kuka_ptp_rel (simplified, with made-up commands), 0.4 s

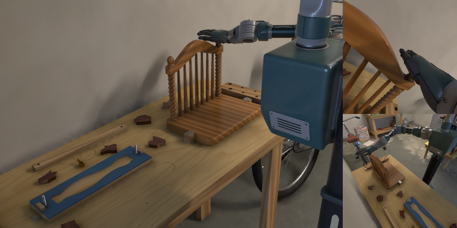R joints 74 74 -77 101 30 -41 63, 650 -381 1031, 48 -8 -87, 86 -14 48, 29, tips 56 104 75, 26 143 97, 4 153 102, -17 144 98, -40 123 85. Torso joints 695. Base. Camera -336 868 1558, 63 -63 -46, -72 -69 -5

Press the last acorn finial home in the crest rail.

PTP_REL {A1 -1.45, A2 -0.09, A3 0.03, A4 -0.19, A5 -2.37, A6 0.98, A7 2.04}
